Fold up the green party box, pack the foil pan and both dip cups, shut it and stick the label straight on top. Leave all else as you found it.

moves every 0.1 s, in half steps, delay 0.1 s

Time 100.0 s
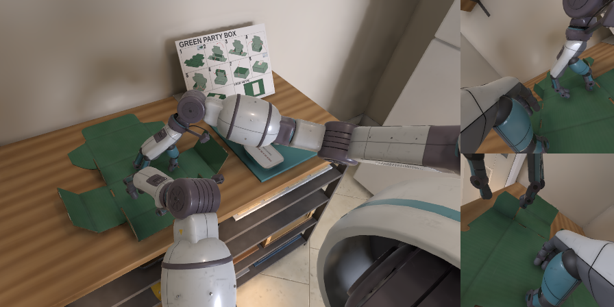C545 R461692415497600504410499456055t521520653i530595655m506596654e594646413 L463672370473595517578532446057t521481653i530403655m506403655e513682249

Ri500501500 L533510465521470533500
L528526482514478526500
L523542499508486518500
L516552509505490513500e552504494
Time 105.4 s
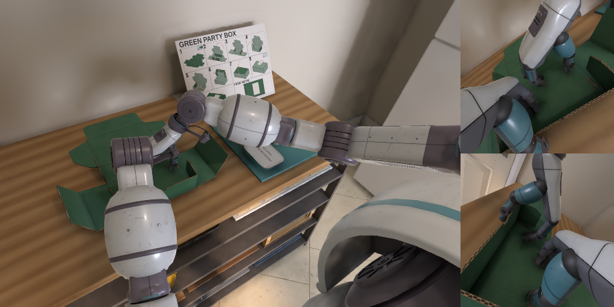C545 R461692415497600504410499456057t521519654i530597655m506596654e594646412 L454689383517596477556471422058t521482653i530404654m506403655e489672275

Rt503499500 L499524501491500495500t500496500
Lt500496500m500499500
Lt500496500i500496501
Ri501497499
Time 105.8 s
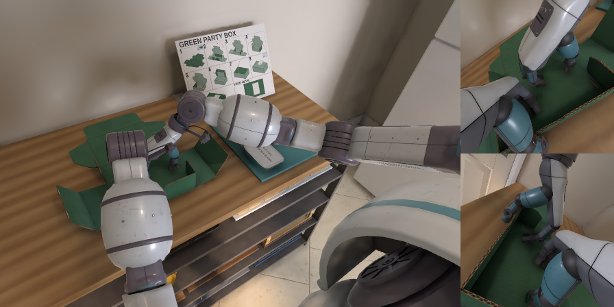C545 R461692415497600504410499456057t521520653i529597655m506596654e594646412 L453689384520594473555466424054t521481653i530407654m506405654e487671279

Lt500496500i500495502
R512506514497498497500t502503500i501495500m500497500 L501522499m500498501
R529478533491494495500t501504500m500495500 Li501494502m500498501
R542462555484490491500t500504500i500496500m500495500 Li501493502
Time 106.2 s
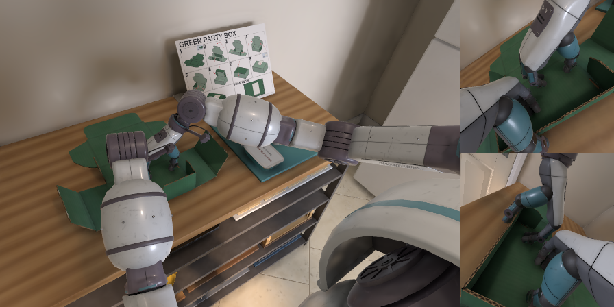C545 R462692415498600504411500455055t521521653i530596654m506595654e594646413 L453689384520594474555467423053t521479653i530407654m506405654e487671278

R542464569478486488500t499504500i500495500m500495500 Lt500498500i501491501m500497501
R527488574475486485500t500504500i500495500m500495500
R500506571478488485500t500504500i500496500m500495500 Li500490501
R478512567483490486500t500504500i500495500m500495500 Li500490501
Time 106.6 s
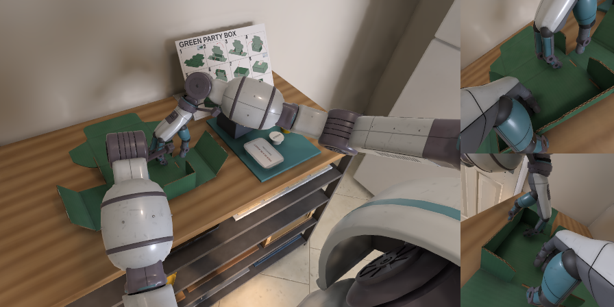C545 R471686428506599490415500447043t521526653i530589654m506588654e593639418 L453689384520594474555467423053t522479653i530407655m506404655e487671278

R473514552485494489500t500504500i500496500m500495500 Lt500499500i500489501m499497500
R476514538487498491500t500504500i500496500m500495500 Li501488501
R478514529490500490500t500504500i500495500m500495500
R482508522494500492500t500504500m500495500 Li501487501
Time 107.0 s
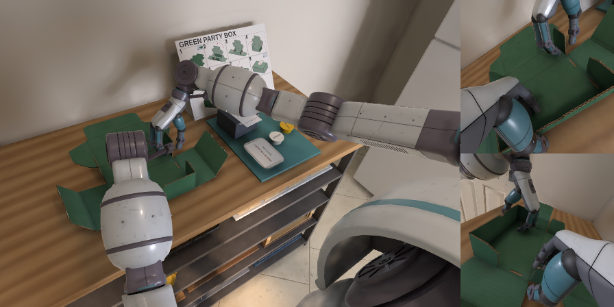C545 R467689439514596477418499443033t522530653i530584654m506582654e574625416 L453689384520594474555467423053t522479653i530407655m505404654e487671278

R490506510497500494500t500504500i500495500m500495500 Lt500499500
R497504506t500505500i500495500m500495500 Li500486501m500498501
Rt500505500i500495500m500495500 Lt499500500i500485501
Rt500505500i500495500m500495500 Li500485500m500499501
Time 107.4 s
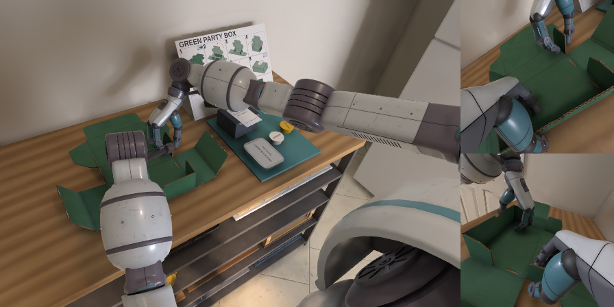C545 R465689441518595474418500443022t522535653i530578655m506575654e563615412 L453689384520594474555467423054t522479653i530407655m505403654e487671278

Rt500505500i500495500m500495500 Li500484500m501499501
Rt499505500i500495500m500495500 Lt500499499
Rt499505500i500495500m500495500 Li500484500m501499501
Rt500505500i500495500m500495500 Li500483501
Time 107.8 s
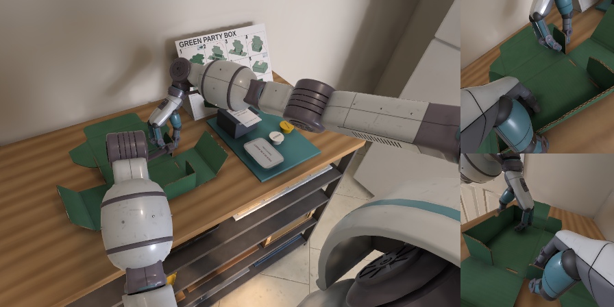C545 R465689442518595474418500443009t522541653i530572655m506569655e563615412 L453689384520594474555467423055t521480653i530406654m506403654e487671278

Rt500505500i500495500
Rt501505499i499497499m500498499 Li500483501
Rt502514495i499492496m500495497 Lt500499501i501482501m500499501
Rt503523491i499488494m500491495
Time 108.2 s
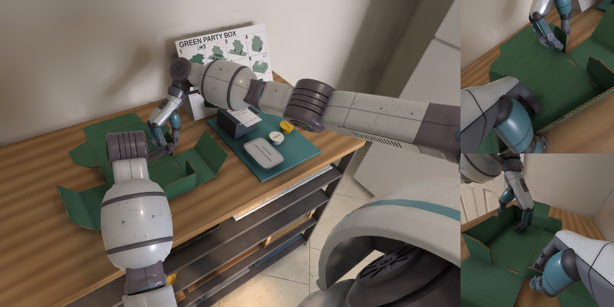C545 R465689442518595474418500443002t521545654i530566655m506567655e563615412 L453689384520594474555467423055t521480653i530406654m506403654e487671278

Rt503523491i500487494m501490495
Rt503523491i500486494m501489495 Li500481500
hold
Lm500500501
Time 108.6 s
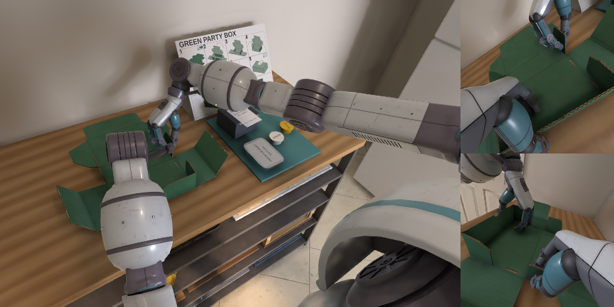C545 R465689442517595474418500443000t522548653i530565654m506566655e563615412 L453689384520594474555467423056t521481653i530406654m506403654e487671278

R499504501506500503500t502523491e533522517 Li500480501
R498502496514500508500 Lt500497500
R501500493519500512500
R504498490523500516500 Li501479500
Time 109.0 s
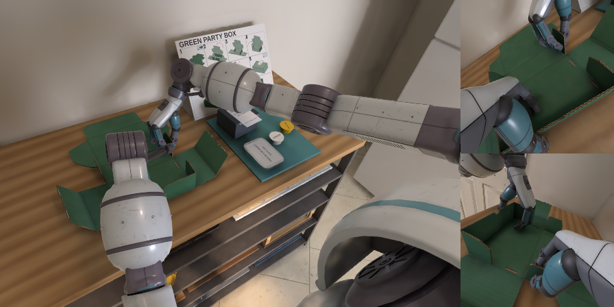C545 R465689441514597481418501443000t522548653i530565654m506566655e570620415 L453689384520594474555467423056t521481654i530406655m506404655e487671278

R505498488526500519500 Li501479500
R507498487528500520500
R509498487526500522500 Lt499498499m499499500
R511500485526500522500 Li501478500
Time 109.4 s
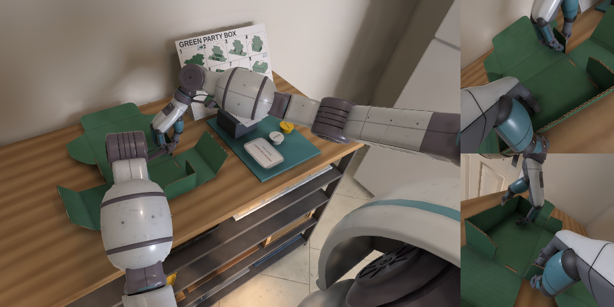C545 R466687439500600501418501443000t521548653i530565653m506566655e587632420 L453689384520594474555467423055t521480654i530405655m506404655e487671278

R509502484528500520500
R509502484529500519500m501489494e565526509 Lm500499500
R509504484528500520500 Li501477499
R509506484528498520500
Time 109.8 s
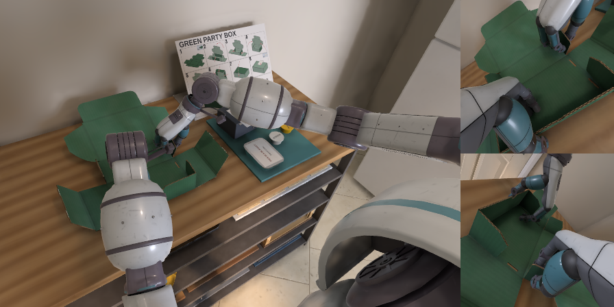C545 R468687437486597522417501444000t521548653i530565653m506566655e602639422 L453689384520594474555467423054t521479653i530405655m505404655e487671278

R509508484528498520500
R509510484529500519500 Li501477500m500499500
R509512484529500519500 Lt500499501i501476500
R509514484528500520500
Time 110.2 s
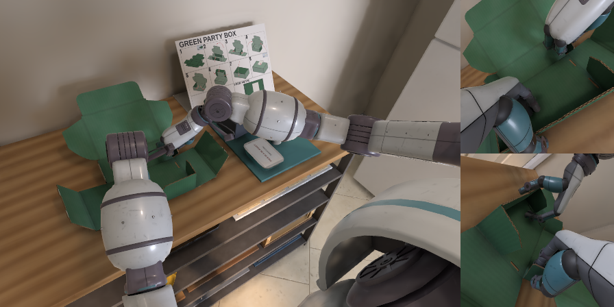C545 R469686434472587541418500443000t521548653i530565653m506566655e613645421 L453689384520594474555467423055t521480653i530405654m506404654e487671278

R509516484528500520500
R511518485527500517500
R509520487526502516500
R507524487522504512500 Lm500501500
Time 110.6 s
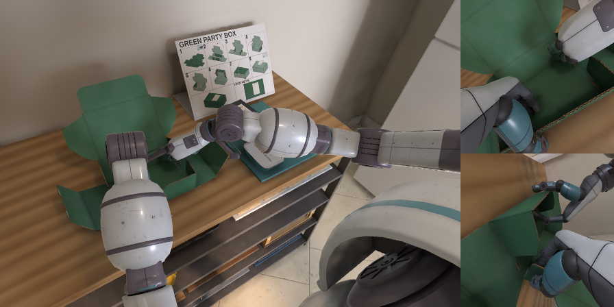C545 R471687432461572557417500444000t521548653i530565653m506566655e623652417 L453689384520594474555467423056t521480654i530404654m506403654e487671278

R505528486517506508500 Lt501498500i501476500
R505532486516508504500
R505536486516510501500
R503534491514510497500
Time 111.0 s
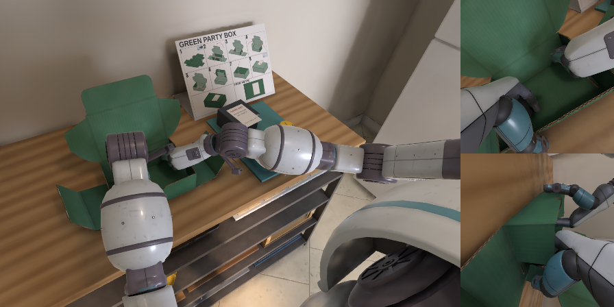C545 R472689429459561568415502448000t519548652i530565653m506565654e627660409 L453689384520594474555467423056t521480654i530404654m506404654e487671278

R499530499511508497500m500492496 Lt500499499
R494528503508506497500
R497530506 Li500477500
R499530507500502497500
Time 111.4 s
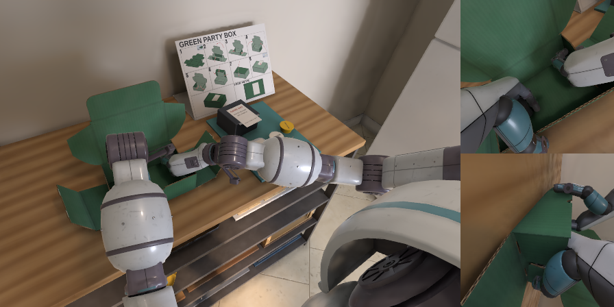C545 R473690427463554575412506452000t518548652i530565654m506565654e626666402 L454689383520594474555467423056t522480653i530403655m506404654e487671278

R497528509500500497500
hold
hold
R497528509 L497526506490498496500i501478499
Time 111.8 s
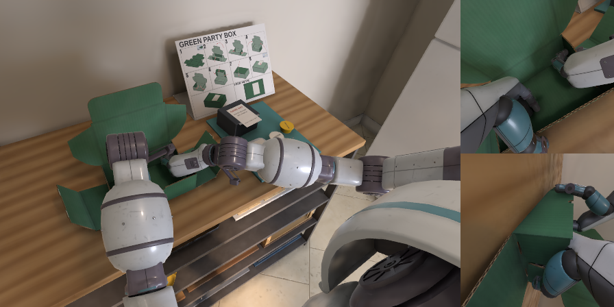C545 R473691427463554575413507452000t518548652i530565654m506565654e626666401 L454688383520594474555467423056t522480653i530403655m506404654e487671278

L496526507486498495500
R496530510 L496526507484500493500
R497532509 L496524507486500495500t500498501i501478500
L496526504488500495500
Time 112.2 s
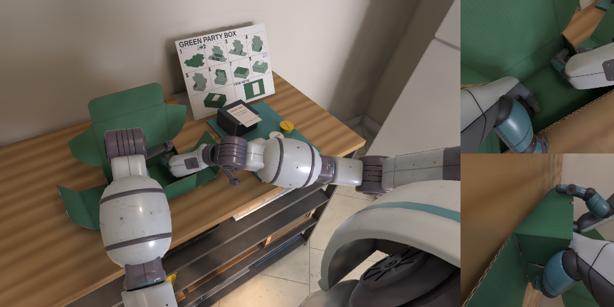C545 R473691427463555575413507452000t518547652i530565654m506564653e626666401 L453688384522593470554463424057t521481653i530403655m506404654e486670280

Li501479500
hold
Lt500496500
hold
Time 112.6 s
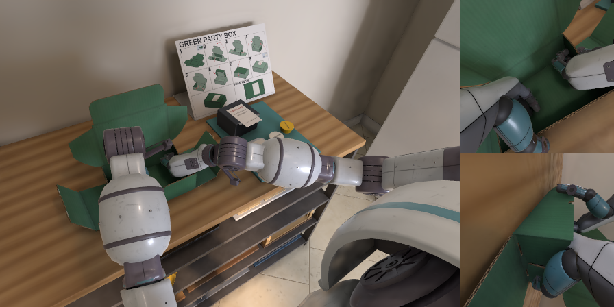C545 R473691427463555575412507452000t518547652i530565654m506564653e626666401 L453688384523593470554462425058t522482654i530403655m506404654e486670281

R496530510504500501500 L497526506490500496500t500495500i501480500
R497530509507500504500 L497526506488500495500t500495499
R499532510507500504500 L497526506486498495500
R499532510510500504500 L497526506
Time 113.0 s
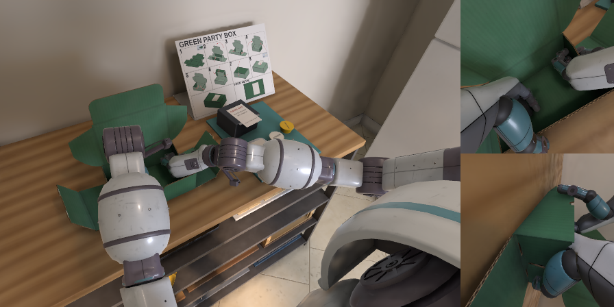C545 R473691427463554576412506452000t518547652i530565654m506565654e626667401 L453688384524592469553460425057t522481653i530403655m506404654e486670282

L497526506490500496500i500481500
hold
L496528504t500496500i501481500
hold
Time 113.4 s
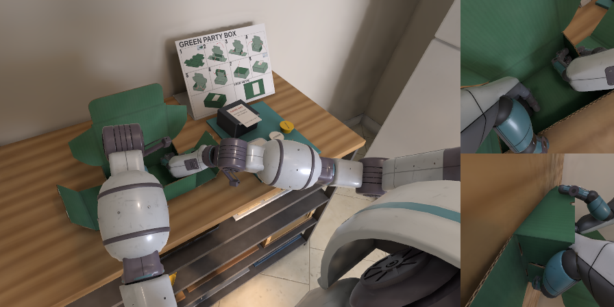C545 R473691427463553576412507453000t518547652i530565654m506565654e626667400 L453688384525591467553459426057t521481653i530403655m506404654e485669283

L497526503494500500500t499498500i501479499m500498500
L504526496516502515500
L508518488538504527500
L509482484536502528500t500499500i500479499
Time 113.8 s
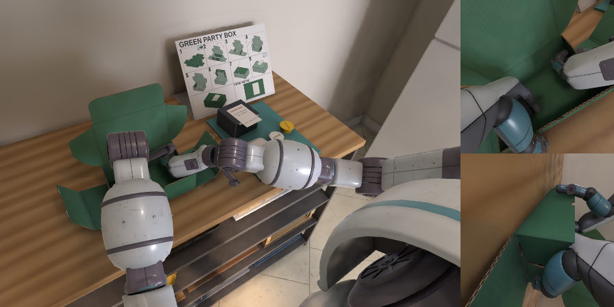C545 R473691427463554576412507453000t518547652i530565654m506565654e626667400 L454689384516596478555472421058t521480653i530400655m506402654e487671278

R499532510 L505442486523500522500t501502500i500488499
L501404487512500517500t501503500i499511500
L491396486505500513500i500518501
L446414491506500505500i500516500
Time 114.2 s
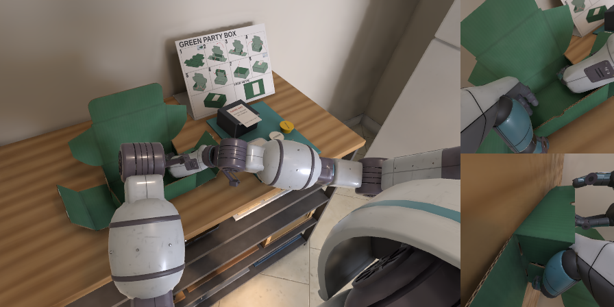C545 R473691427463553576412507453000t518547652i530565654m506565654e626667400 L454673380500600495557496418065t521481653i530390654m506402654e490673265

L402444496507500498500t500501500i500508500
L378458501508500494500
L374464500511500491500
L376484483515500487500
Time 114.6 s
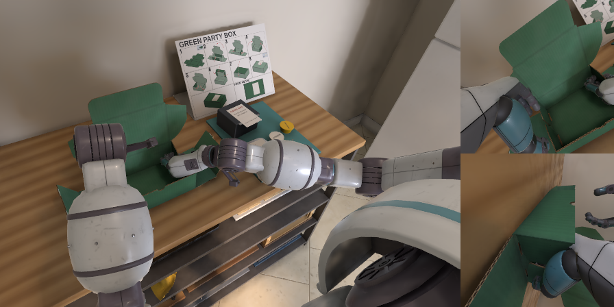C545 R473691427463553576412507453000t518547652i530565654m506564654e626667400 L434659379501600501557500418060t522482653i530402654m506402654e480666267

L379508466519500480500
L380530453522498474500e496498480
L385548447526498472500e505504486
L396568447527496474500
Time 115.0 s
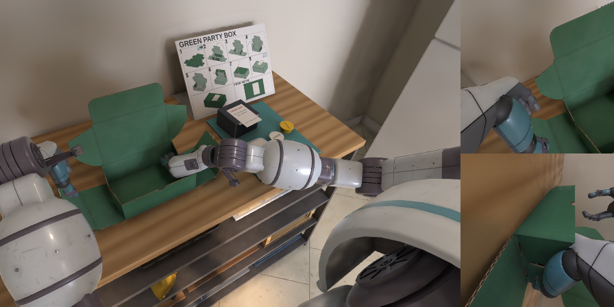C545 R473691427463553576412507453000t518547652i530565654m506564654e626667400 L409660372517597516557503418060t522482653i530402655m506402654e475662265

L412584451526494475500
L449610469521488484500
L484620488515484492500
L501584501507488498500
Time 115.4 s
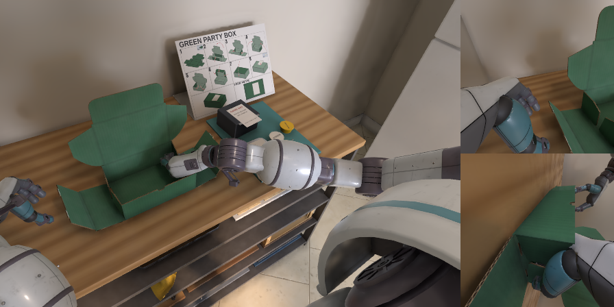C545 R473691427463553576412507453000t518547652i530565654m506564654e626667400 L395678363531589535562509422060t522482653i530402655m506402654e479665263

L503532506
L499508504
hold
hold
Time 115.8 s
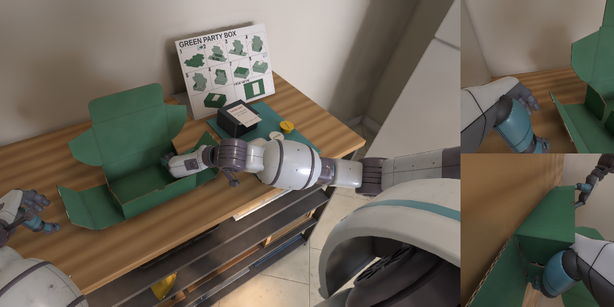C545 R473691427463553576412507453000t518547652i530565654m506564654e626667400 L395685363529588538565511425060t522482653i530402655m506402654e484669262

hold
L497508506
L496510507
L496510507
hold
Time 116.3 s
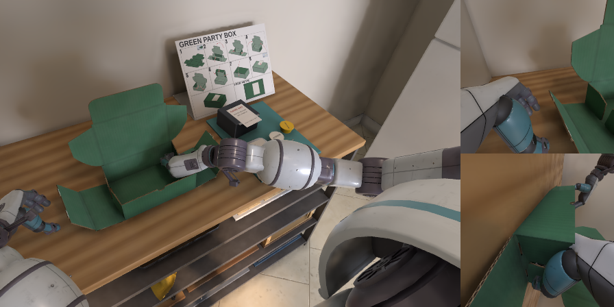C545 R473691427463553576412507453000t518547652i530565654m506564654e626667400 L395685364529588538565511425060t522482653i530402655m506402654e484669262

hold
L522522518504494498500
L545538531508486497500e564540511
L552536535508486497500e571542515
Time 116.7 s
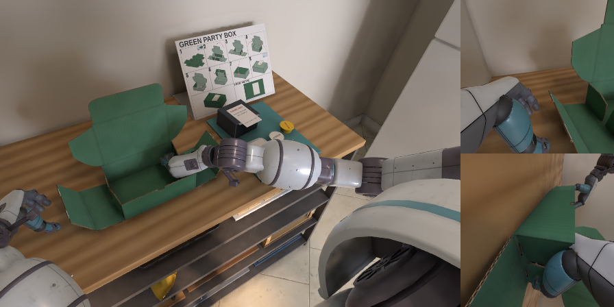C545 R473691427463553576412507453000t518547652i530565654m506564654e626667400 L397686365529587539566511426060t522482653i530402655m506402654e487671262

L542520534507488498500
L532514527504490498500
L525510520503492497500
L518498516500494497500
